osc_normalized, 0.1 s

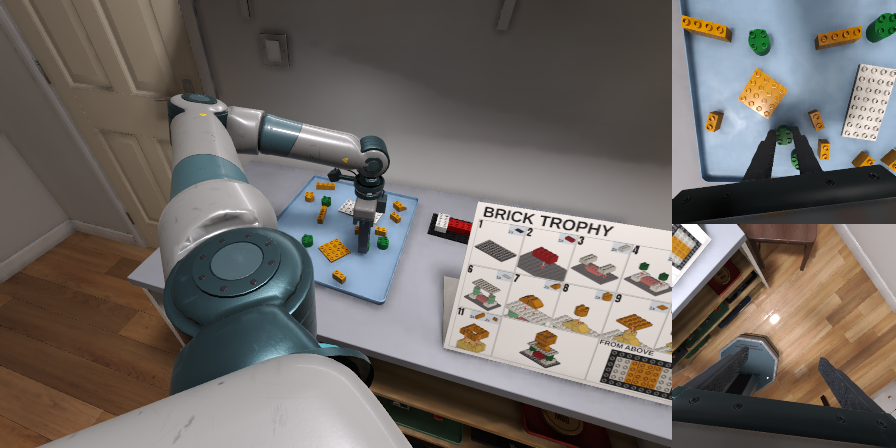R 441 -279 246, 0 0 -100, 0 -100 0, 128. L 369 577 24, 0 0 -100, 57 82 0, 30. Base. Head 68 41. Camera 85 79 591, 28 70 -66, 93 -38 0

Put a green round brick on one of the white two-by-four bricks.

[0.000, 0.000, 0.000, 0.000, 0.000, 0.000, -1.00, 0.002, -0.001, 0.025, 0.000, 0.000, 0.000, 0.69, 0.000, 0.000, 0.000, 0.000, 0.000]
